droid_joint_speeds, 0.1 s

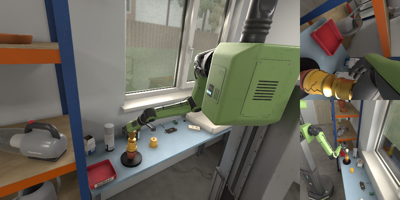R joints -21 37 104 -50 -7, 377 -434 236, 3 -63 -78, 95 25 -17, 69, tips 15 5 124, 21 89 125, 4 89 125, -12 90 122. Torso joints 937. Base. Camera 381 423 812, -12 -92 -36, -99 10 7

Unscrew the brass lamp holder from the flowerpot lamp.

[-0.02, 0.03, -0.02, 0.09, -0.03, 0.33, -0.001, 0.053, 0.000, 0.001, -0.051, 0.002, 0.000, -0.051, 0.000, 0.000, -0.048, 0.000, 0.000, 0.000, 0.000, 0.00]
